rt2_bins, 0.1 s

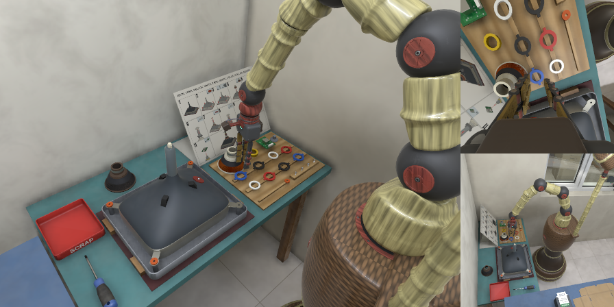R 549 -136 89, 1 0 -100, -86 51 -1, 32. Base. Camera 81 609 834, 45 -63 -63, -79 -61 5

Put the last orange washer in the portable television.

0 112 117 128 128 128 138 193 128 128 128
